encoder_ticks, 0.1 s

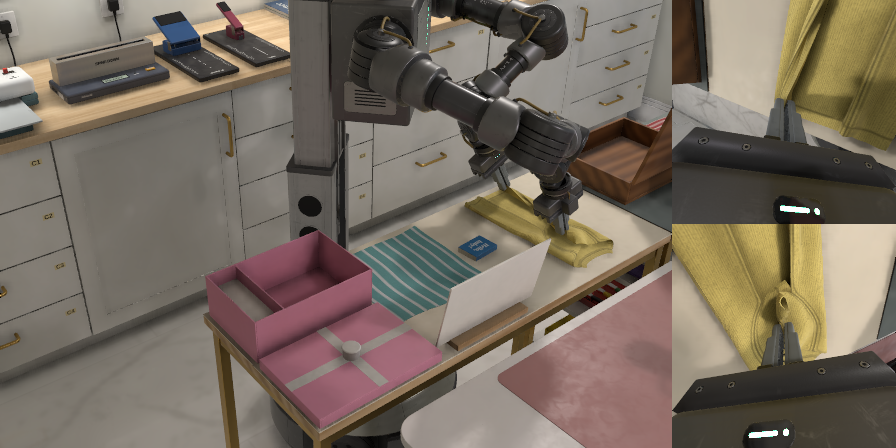R joints 81 32 -109 110 -50 -24 21, 492 -143 37, 22 26 -94, 62 71 34, 4. L joints 87 -23 -129 115 -83 -22 11, 352 47 31, 38 23 -90, -60 -68 -43, 3. Torso joints 770. Base. Camera 332 -1800 1053, -19 82 -54, 98 22 -1
2966,2410,803,3297,1477,1779,2290,4,3036,1781,576,3361,1100,1795,2170,3,770,0,0,2048

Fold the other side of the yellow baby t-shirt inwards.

2965,2411,803,3297,1477,1779,2290,36,3035,1777,574,3363,1097,1791,2179,31,770,0,0,2048
